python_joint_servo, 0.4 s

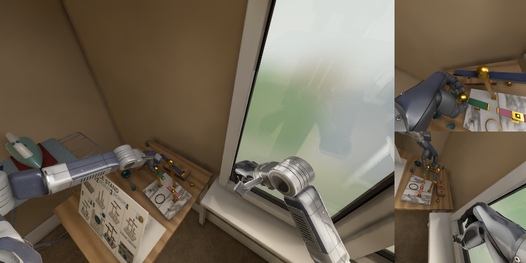R joints 42 34 -57 124 31 -99 13, 424 -120 1053, 0 0 -100, 91 42 0, 11, tips 15 29 124, 15 65 125, 6 43 74, -10 40 66, -22 39 60. L joints 56 80 -111 88 52 -38 56, 565 247 935, 0 -12 -99, -100 -2 0, 22, tips 16 -28 124, 24 -64 126, 6 -64 125, -10 -42 57, -22 -41 52. Torso joints 672. Base. Head 4 39. Camera 120 7 1544, 77 6 -64, 7 -100 0
right.servo_j([0.733, 0.592, -1.001, 2.157, 0.541, -1.735, 0.222])
right.gripper.move(0.011)
right.move_thumb(0.015, 0.029, 0.124)
right.move_index(0.015, 0.065, 0.125)
right.move_middle(0.006, 0.043, 0.074)
right.move_ring(-0.010, 0.040, 0.066)
right.move_little(-0.022, 0.039, 0.060)
left.servo_j([0.971, 1.390, -1.939, 1.530, 0.911, -0.660, 0.985])
left.gripper.move(0.022)
left.move_thumb(0.016, -0.028, 0.124)
left.move_index(0.024, -0.064, 0.126)
left.move_middle(0.006, -0.064, 0.125)
left.move_ring(-0.010, -0.042, 0.057)
left.move_little(-0.022, -0.041, 0.052)
torso.move(0.672)
base.move(0.000, 0.000, 0.000)
head.move(0.075, 0.685)

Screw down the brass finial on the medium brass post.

right.servo_j([0.731, 0.596, -0.998, 2.157, 0.545, -1.738, 0.224])
right.move_index(0.016, 0.065, 0.125)
right.move_little(-0.021, 0.039, 0.059)
left.servo_j([0.891, 1.231, -1.791, 1.576, 0.578, -1.128, 1.522])
left.gripper.move(0.029)
left.move_thumb(0.016, -0.025, 0.124)
left.move_index(0.024, -0.069, 0.126)
left.move_middle(0.006, -0.068, 0.125)
left.move_ring(-0.010, -0.042, 0.060)
left.move_little(-0.021, -0.040, 0.054)
torso.move(0.671)
